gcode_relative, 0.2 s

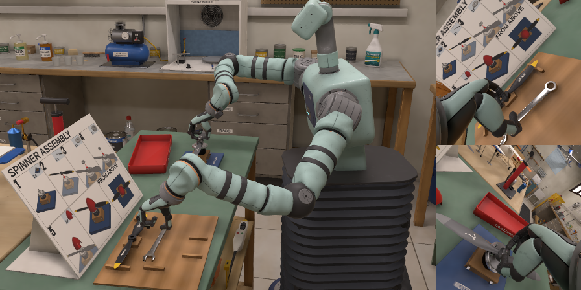R 496 -67 88, 0 0 -100, 95 -32 0, 5, tips 15 25 91, 15 49 93, 5 36 62. L 588 466 47, 1 0 -100, -98 19 -1, 14, tips 14 -20 91, 14 -58 91, 5 -37 62. Base. Camera 415 1499 683, 1 -93 -36, -100 -1 -1

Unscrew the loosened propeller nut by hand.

T1 G91 G1 X0.7 Y0.0 Z-0.3 A0.0 B0.1 C21.2 S0.5
T1 M100 (thumb) 0.7 6.5 -3.4
T1 M100 (index) 0.9 -4.9 -4.2
T1 M100 (middle) 0.0 -0.2 -2.2
T2 G91 G1 X0.0 Y0.0 Z0.0 A0.0 B0.0 C0.0 S14.9
